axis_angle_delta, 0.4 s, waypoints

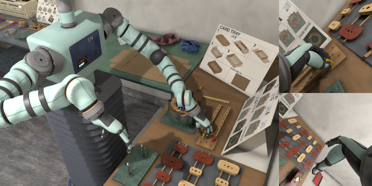R 457 -325 1165, 0 0 -100, 100 0 0, 81, tips 13 -10 103, 18 89 104, 3 90 105. L 589 132 833, 7 0 -100, -100 1 -7, 7, tips 13 -30 105, 20 -49 106, 6 -49 105. Base. Camera 835 -728 1765, -45 65 -61, 85 52 -7

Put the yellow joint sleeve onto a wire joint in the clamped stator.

right position: 0.0 0.0 0.0; rotation: -0.40 -0.91 -0.07 0.1; thumb: 0.0 0.0 0.0
left position: 0.0 0.0 0.0; gripper: 0.0; thumb: 0.0 -0.7 -0.1; index: -0.1 0.4 -0.1; middle: -0.1 0.4 -0.1
base: 0.0 0.0 0.0
